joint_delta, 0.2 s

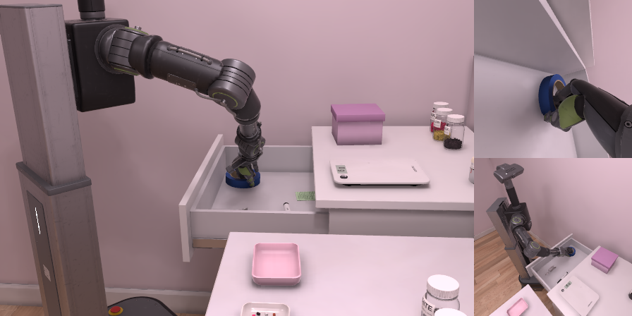R joints 67 55 66 93 -67 -7 -80, 459 -92 20, 38 -2 -93, 18 98 5, 12, tips 15 34 113, 24 62 113, 6 62 113, -11 69 112, -28 64 99. Torso joints 750. Camera -473 -1260 605, 57 75 -32, 79 -61 -3

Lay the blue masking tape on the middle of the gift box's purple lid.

R543509466523489501530488t505525489i500492498m500498499r499494499l500500500
